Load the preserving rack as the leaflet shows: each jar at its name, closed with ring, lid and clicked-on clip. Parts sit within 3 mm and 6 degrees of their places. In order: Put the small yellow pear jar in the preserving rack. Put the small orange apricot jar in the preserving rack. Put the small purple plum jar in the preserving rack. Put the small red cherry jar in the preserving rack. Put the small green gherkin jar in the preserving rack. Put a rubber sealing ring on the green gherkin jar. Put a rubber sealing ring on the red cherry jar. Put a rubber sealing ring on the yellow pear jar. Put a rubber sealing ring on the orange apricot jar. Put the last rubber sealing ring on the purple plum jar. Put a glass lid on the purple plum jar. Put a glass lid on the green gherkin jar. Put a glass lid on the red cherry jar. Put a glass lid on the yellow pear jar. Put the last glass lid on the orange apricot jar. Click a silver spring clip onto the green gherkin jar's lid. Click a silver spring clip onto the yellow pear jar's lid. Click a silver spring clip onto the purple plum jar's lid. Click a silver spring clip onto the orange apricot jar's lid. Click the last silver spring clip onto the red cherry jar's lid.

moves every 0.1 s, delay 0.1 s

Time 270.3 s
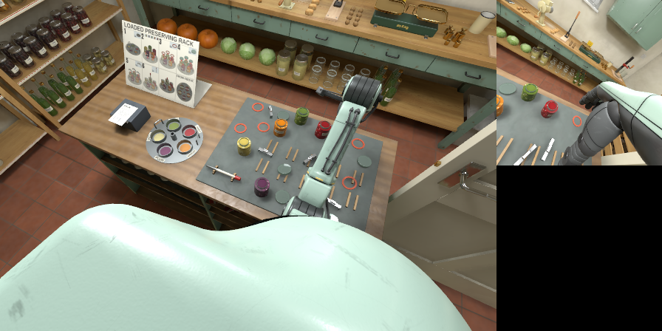C560 R582655386500600500560500580115t519487648i527625649m505626650r484626645e534645296 E537560

hold
B500500502
B500500507
B501500514
B501500522
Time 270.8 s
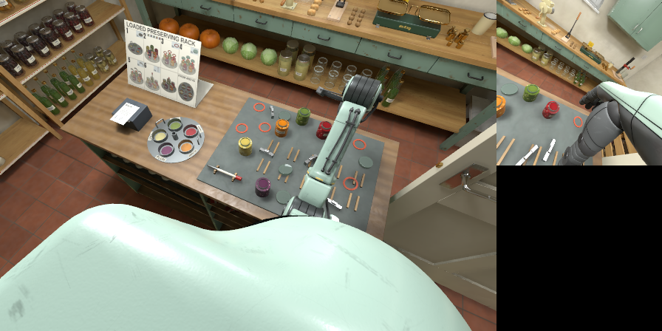C560 R582654386500600500560500580115t519487648i527625649m505626650r484626645e535645296 E537560

R499500501 B501500529
B501500535
B502500540
R499500500 B502500546
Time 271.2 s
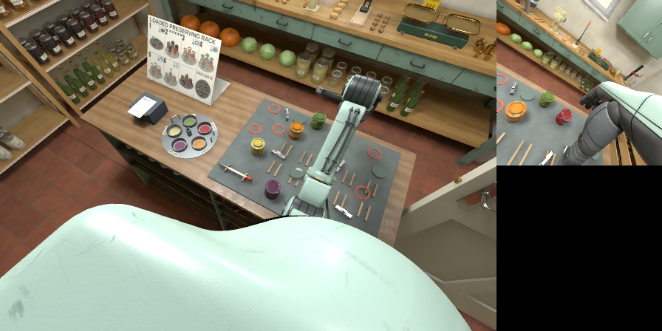C560 R582654386500600500560500580115t519487648i527625649m505626650r484626645e535645296 E537560

B502500552
B502500556
R499500500 B502500559
B502500562
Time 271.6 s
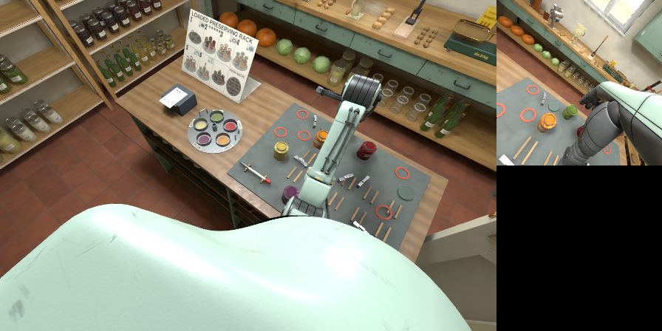C560 R582655386500600500560500580115t519487648i527625649m505626650r484626645e536645296 E537560

B503500565
B503500567
B503500568
B503500568
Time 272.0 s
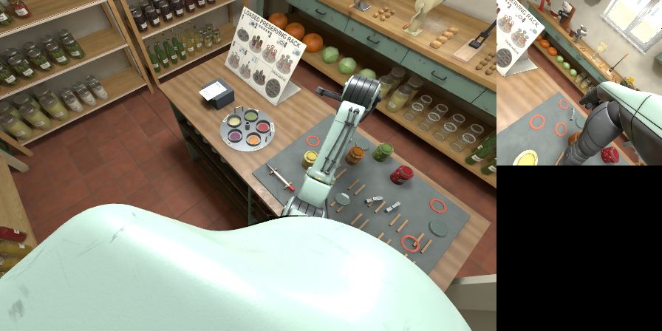C560 R582655386500600500560500580115t519487648i527625649m505626650r484626645e536645295 E537560

B503500567
B502500565
B502500563
B502500560
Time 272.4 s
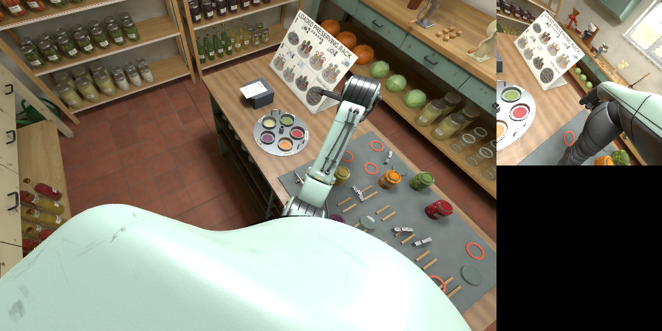C560 R582655386500600500560500580115t519487648i527625649m505626650r484626645e536645295 E537560

B503500557
B502500553
B502500549
B502500543
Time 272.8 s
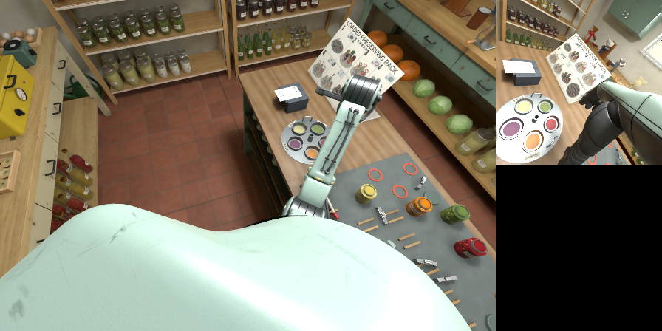C560 R582655386500600500560500580115t519487648i527625649m505626650r484626645e535645296 E537560

B502500537
R501500500 B501500530
B501500524
R501500499 B501500517
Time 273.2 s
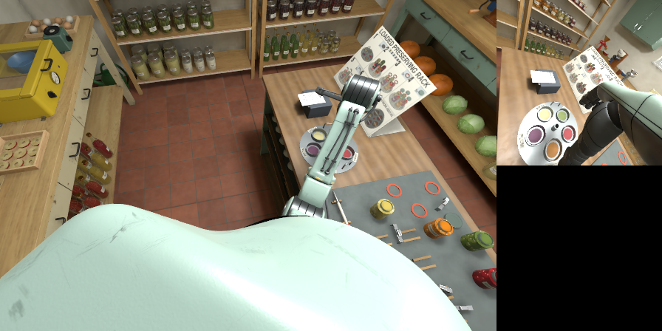C560 R582655386500600500560500580115t519487648i527625649m505626650r484626645e535645296 E537560

R501500499 B500500510
R501500499
hold
hold
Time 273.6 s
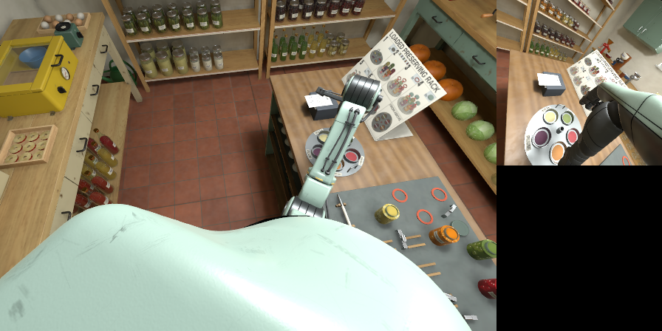C560 R582655386500600500560500580115t519487648i527625649m505626650r484626645e534645296 E537560

hold
hold
E489500
E464500
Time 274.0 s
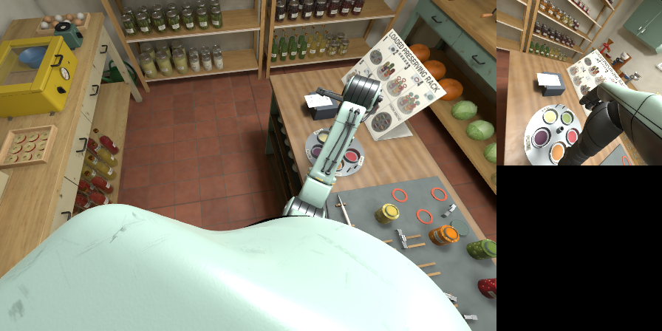C560 R582655386500600500560500580115t519487648i527625649m505626650r484626645e534645296 E537560

E430500
E398500
E376500
E367500
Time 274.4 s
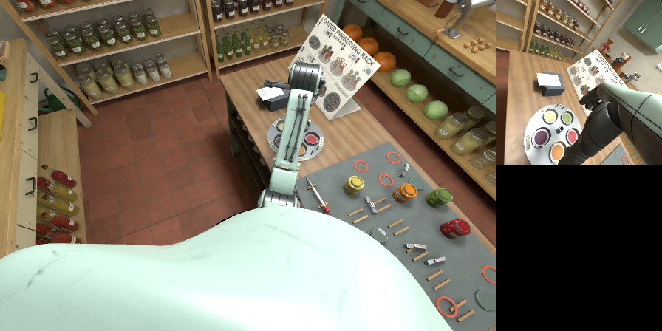C560 R532655404500600500533500594115t519487648i527625649m505626650r484626645e514645304 E519560

E372500
E393500
E426500
hold
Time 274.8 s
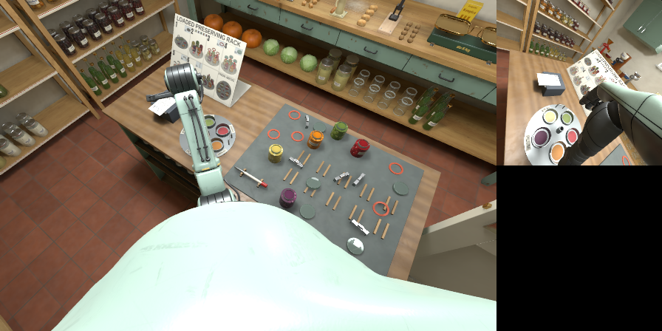C560 R443655397500600500481500598115t519487648i527625649m505626650r484626645e478645302 E489560

hold
hold
hold
hold
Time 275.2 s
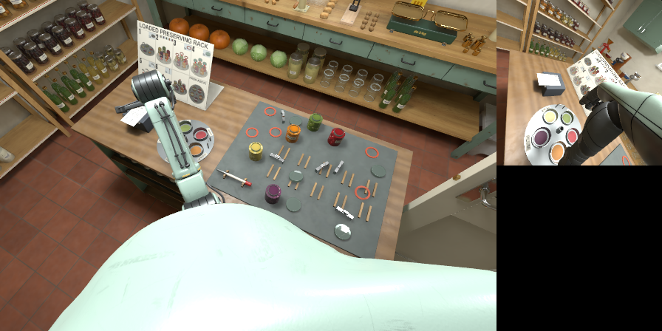C560 R428655391500600500472500596115t519487648i527625649m505626650r484626645e472645300 E483560

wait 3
Ri501500500r500490501
Ri502500500m502500500r500456495
Ri503500500r502427464
Rm503500500r503437441
Rr503469446
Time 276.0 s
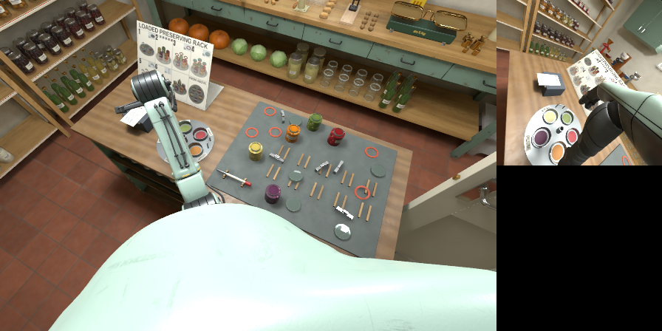C560 R428655391500600500472500596115t519487648i530625649m507626650r484563626e472645300 E483560

Rm501500500r501494471
Rr500500489
Rr500500494
R504497499t500503501i500494501m500497500
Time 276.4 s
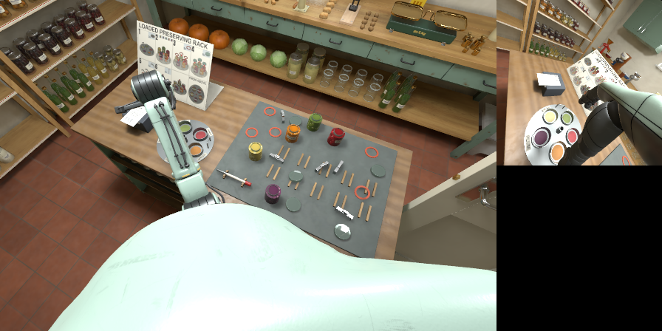C560 R428655391500600500472500596115t519487647i530625649m508626650r486548582e472645300 E483560

R512492499500502500500t500507501i500491501m500493500
R525492499500503500500t500510501i500489500m500490500
R540497498500504500500t500511500i500490500m500489500
R549505497500505500500t500510500i500490500m500489500
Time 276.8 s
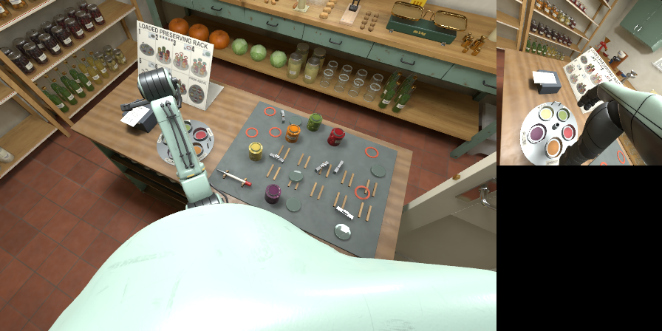C560 R436652391500600500475500597101t520496649i530614650m508617650r486548580e474646300 E483560

R552513497500506500500t500510500i500489500m500489500
R550521498500506500500t500506500i500496500m500490500
R547527498499506500500t500505500i500496500m500495500
R545530498499506499500t500504500m500496500
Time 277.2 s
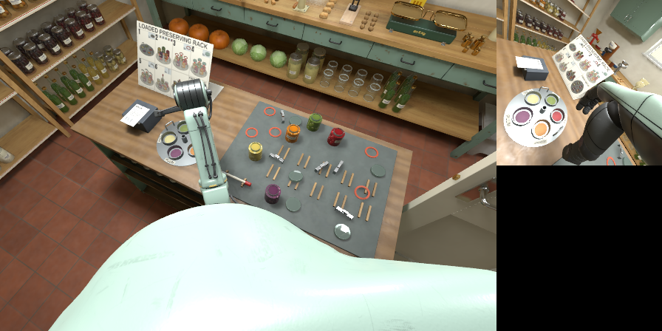C560 R458659390499600500483500599079t520506649i530604650m508604650r486548580e484651294 E483560

R545532498500506499500
R545531497500506499500t500514500i500493500m500493499r500501498
R546529497500506500500t500502500i501500500m500499500r500501500
R548525497501506500500t500499500m500501500r500500501
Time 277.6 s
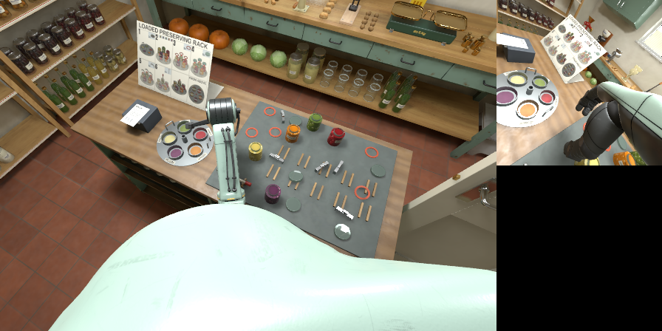C560 R478672388500600499492501600065t520515649i530599650m508599649r486549578e492656285 E483560

R550520497501506499500i500503500
R550514497500506499500
R546508498500505499500
R535507498500504499500
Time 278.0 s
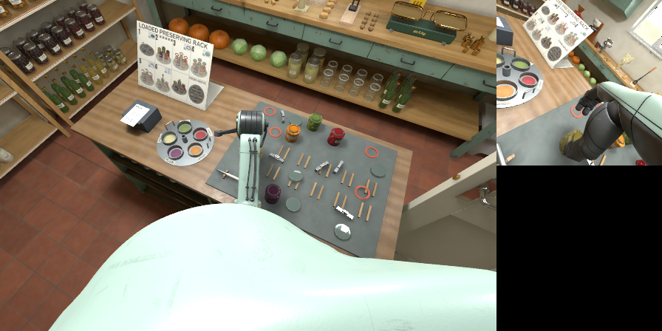C560 R499680387499600500501500600071t520511649i531601650m508601650r486548580e498658279 E483560

R522511499500503499500
R510510500
R503505500500501500500
hold
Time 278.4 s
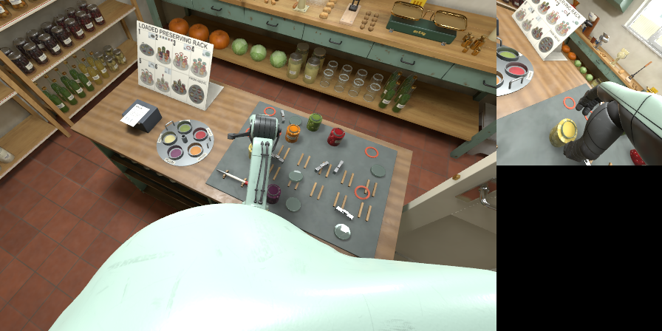C560 R508684387500600500504500600072t520511649i530601650m508601650r486548580e500659277 E483560

hold
hold
R500510501t500503500i500497500m500497500
R500520501t500504500i500499500m500498500r500500499
R500527500t500501500m500499500r500500499
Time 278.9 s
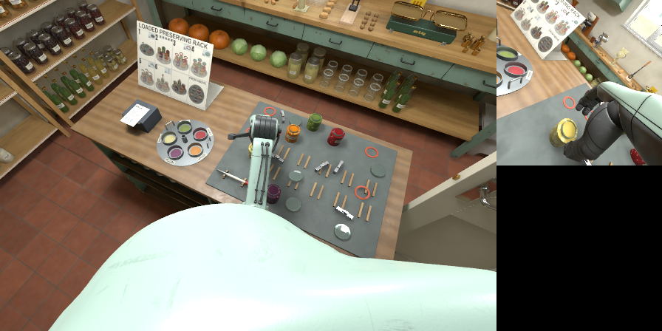C560 R508686387500600500505500600071t520511649i530601650m508601650r486548580e500659277 E483560

R501528500t500502500i500499500m500499500
R501523500t500507500i500496500m500496500r500500498
R500515500t500501500i500499500m500499500r500500501
R499507500t500499500r500500501
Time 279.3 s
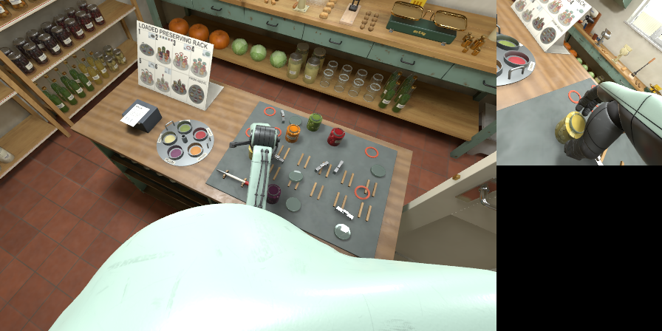C560 R508697387500600500505500600064t520515649i530599650m508598650r487548579e500659274 E483560

hold
R500500500t500498500
Rt500501500i500498500m500498500
Rt500505500i500495500m500495500
hold
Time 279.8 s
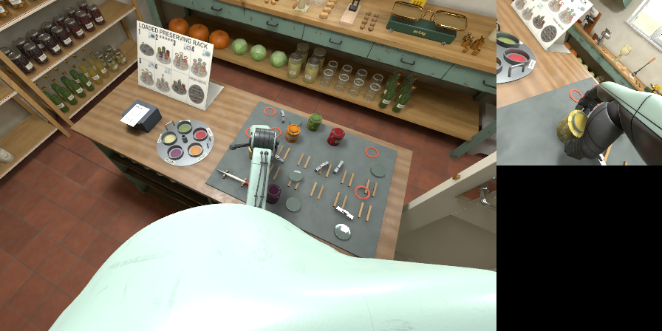C560 R508699387500600500505500600065t520514649i530599650m508598650r487548580e500660274 E483560

Rt500505500i500495500m500495500
Rt500504500i500495500m500495500
Rt500504500i500499500m500499500
Rt500500499i500499500
Rt500506499i500497499m500498499r500500499
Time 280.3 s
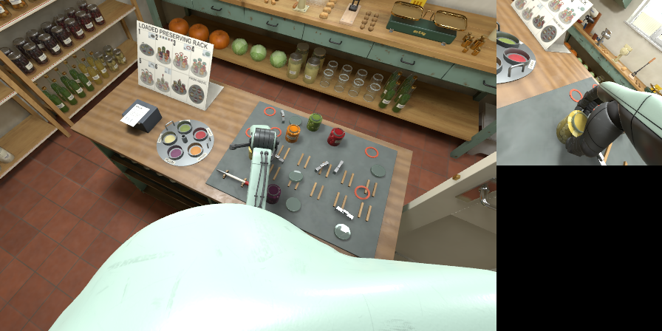C560 R508699387500600500505500600053t520520649i531592650m508592650r487548580e500660274 E483560

Rt501511498i500493499m500494498r500500496
Rt501515498i499492499m500492498
Rr500500496
Rt501515498i499492499m500492499r500500497
Rr500500497
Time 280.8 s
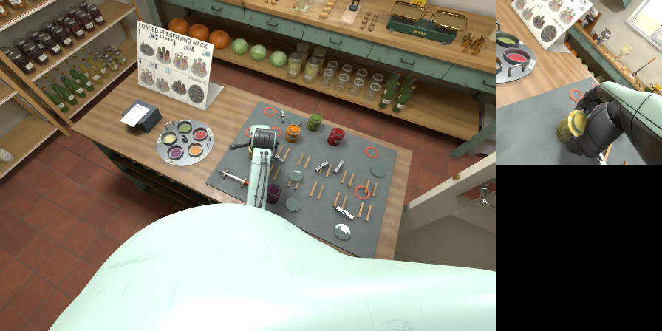C560 R508699387500600500505500600051t520521648i531592650m508591649r487548575e500660273 E483560

Rr500501497
Rr500501497
R499499500
R495492501500499500500r500501497
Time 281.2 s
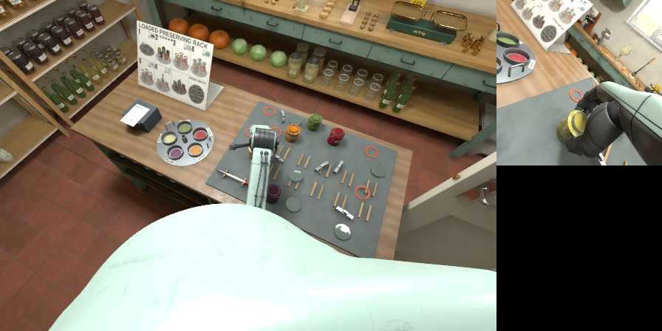C560 R508699387500600500505500600051t520521648i531591650m508591650r486549571e500660273 E483560

R487486503500497500500
R472487507501495500500
R458492510500494500500r500501498
R451492512500493500500
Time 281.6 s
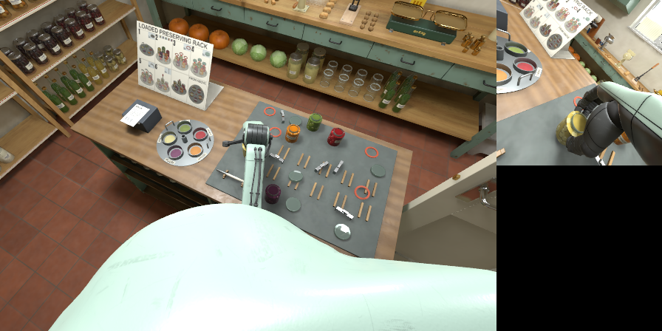C560 R499695389500600500499500600050t520521648i531591650m508591650r486550569e499659275 E483560

R448491513500492500500
R447488513501492500500
R448485512501492501500
R449484512500492501500
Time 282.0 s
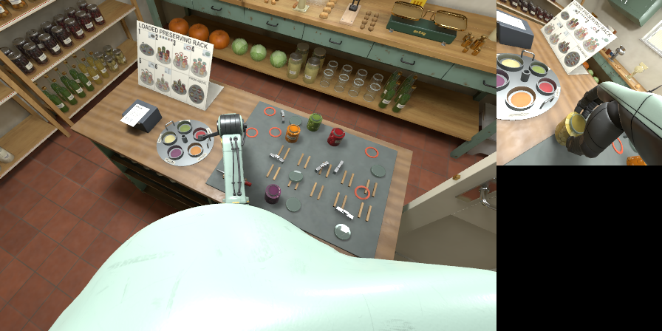C560 R476691395501600501488499599050t520521648i531591650m508590650r486551567e494657282 E483560

R449484512500492501500
R448484512501493501500
R448485512501493501500
R448487512501492501500
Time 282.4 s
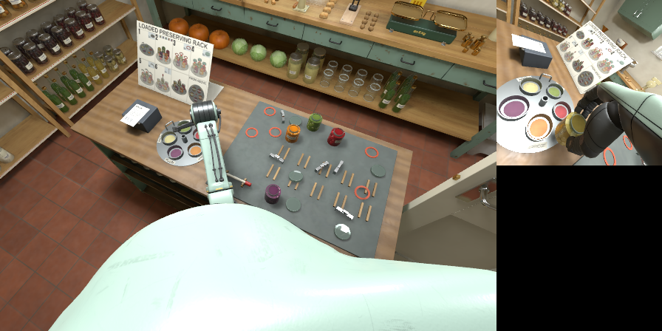C560 R454684400500600501476499597050t520521648i531591650m508590650r486551567e487653291 E483560

R447491513501492501500
R449495513500492501500
R451499512500493501500
R456503510501494501500
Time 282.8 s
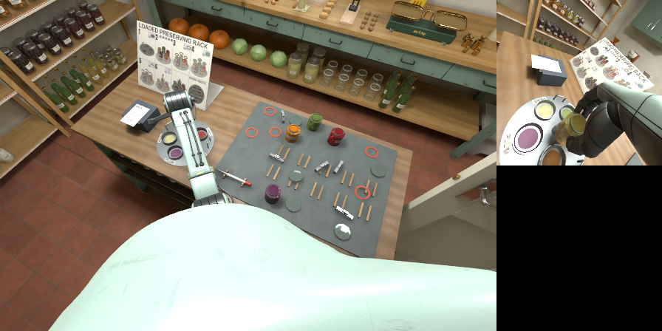C560 R431682406500600501465499594050t520521648i531591650m508590650r486551567e477646300 E483560

R462506508501494501500
R467511508501494501500
R471516507501495501500
R482520505501496501500
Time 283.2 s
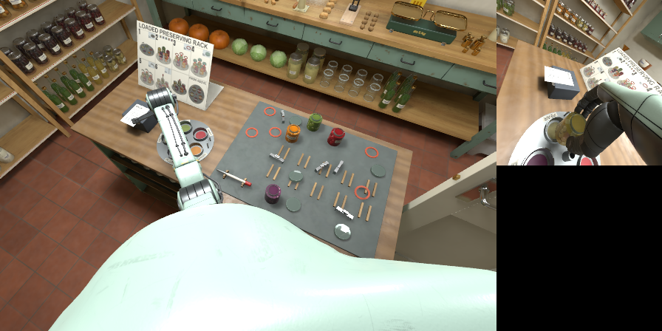C560 R414686410499600501457499590050t520521648i531591650m508590650r486551567e469640307 E483560

R492519502
R499511501501499500500
hold
hold
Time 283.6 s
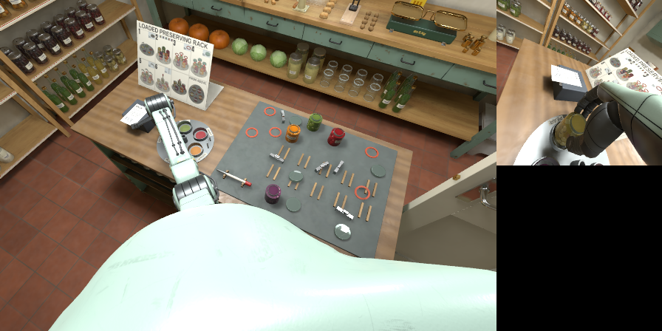C560 R410692411499600501454498589050t520521648i531591650m508590650r486551567e467638308 E483560

hold
R502502500500500502500
R503505500499500503500
R503508499
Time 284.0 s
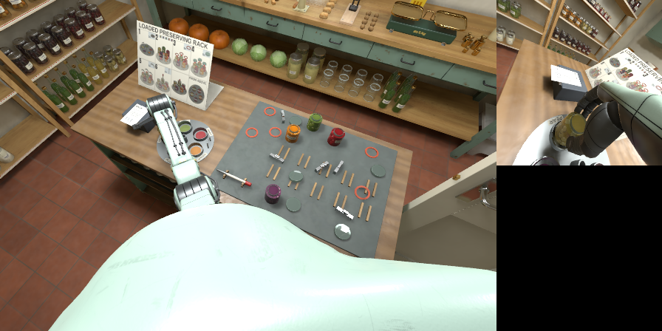C560 R411693411497600501454498589050t520521648i531591650m508590650r486551567e468638308 E483560

R501510499
R500509500
R500507500t501511498i499494499m500495498
R500503500t500504500i500498500m500498500
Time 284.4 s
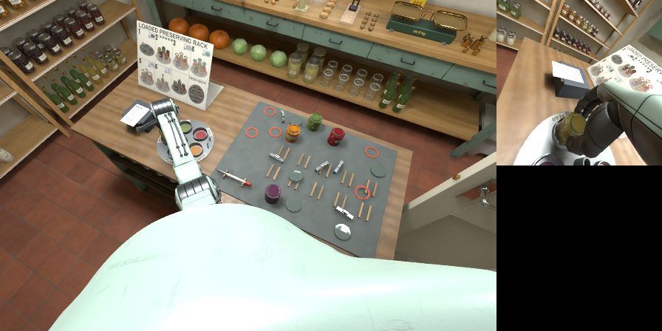C560 R411697411497600501454498589050t520521648i531591650m508590650r486551567e468638308 E483560

Rt500499500i500501500m500501500
hold
Rt500499500i500501500m500501500
Rt500499500i500501500m500501500
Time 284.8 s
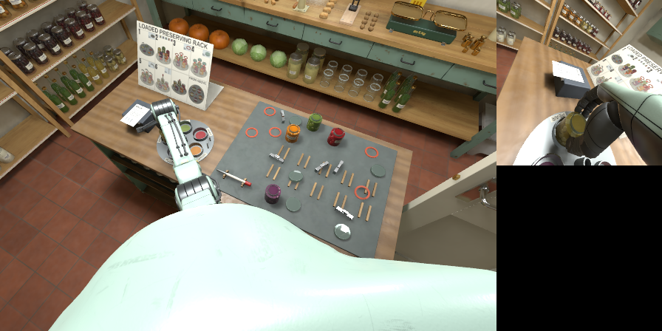C560 R411698411496600501454498589054t520519649i531593650m508592650r486551567e468638308 E483560

Rt500497500i500503500m500503500
Rt500496500i500504500m500504500
Rt500497500i500503500r500499501
R500500500t500499500i500501500r500498506
Rr500498509
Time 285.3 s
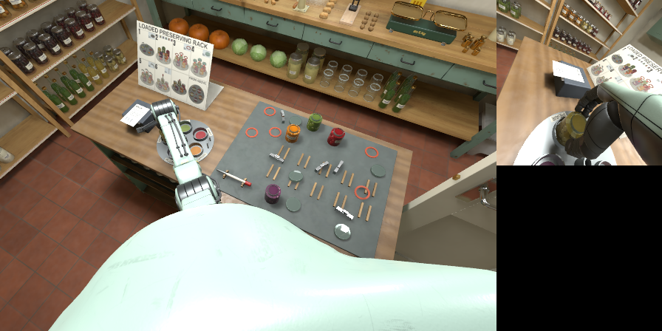C560 R411698411497600501454498589061t520516649i531596650m508596650r486551567e468638308 E483560

Rr500499509
Rr500499506
hold
Rr500500502
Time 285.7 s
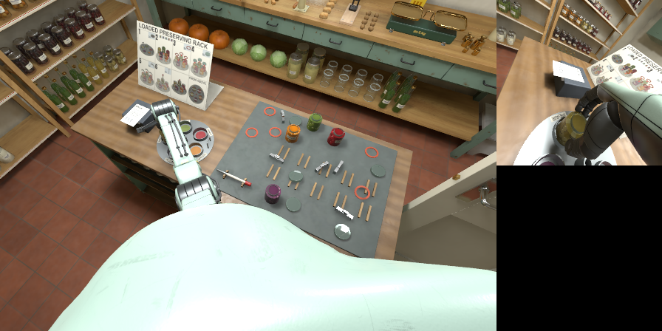C560 R411698411497600501454498589061t520516649i531596650m508596650r487549577e468638308 E483560

R500498500
R500491500
R500483500t500498500i500501500m500502500
R503477500500501500500t500495500i500505500m500505500
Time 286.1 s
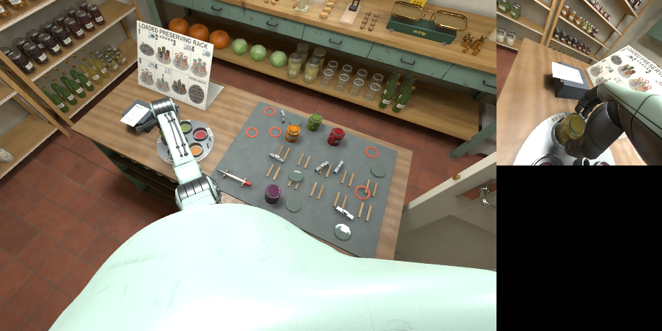C560 R411695411496600501454498589061t520516649i531596650m508596650r487549579e468638308 E483560

R508477500500502500500t500495500m500505500
R522484500499504500500
R536491500499506500500
R547496500499508500500
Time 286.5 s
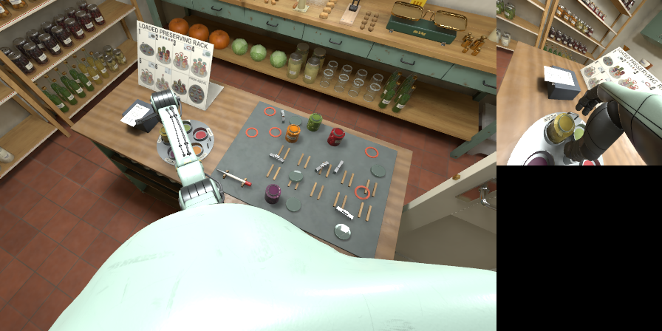C560 R418687411496600501458498591071t519511649i531601650m508601650r487549579e470640307 E483560

R552499500499509499500
R554500500499509499500
R553500500500509499500
R553499501500509499500
